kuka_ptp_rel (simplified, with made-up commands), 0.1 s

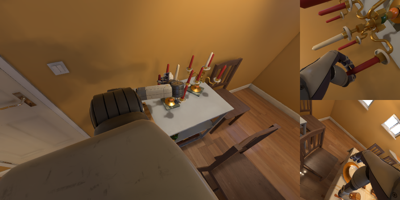R joints 56 77 -29 120 -105 86 -146, 486 -364 1315, 1 1 -100, 100 3 2, 96, tips 15 -12 123, 21 106 124, 4 106 125, -13 107 122, -28 104 102. L joints -4 50 -5 112 -21 -101 7, 388 592 1104, -45 81 -37, -89 -46 8, 14, tips 15 -31 124, 24 -60 125, 6 -59 125, -10 -43 56, -22 -42 51. Torso joints 894. Base. Head 66 50. Camera 81 70 1601, 26 59 -77, 92 -40 0

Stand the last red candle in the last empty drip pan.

R: PTP_REL {A1 -0.02, A2 0.05, A3 0.02, A4 0.00, A5 0.04, A6 -0.03, A7 -0.02}
L: PTP_REL {A1 -0.10, A2 -0.14, A3 -0.14, A4 -0.12, A5 -0.18, A6 0.11, A7 0.21}
L: GRIP(0.0)
L: SET_thumb({thumb_x 0.3, thumb_y -8.8, thumb_z -2.9})
L: SET_index({index_x -1.4, index_y 4.4, index_z -1.9})
L: SET_middle({middle_x -0.7, middle_y 4.1, middle_z -2.4})
L: SET_ring({ring_x 0.2, ring_y -0.5, ring_z 1.4})
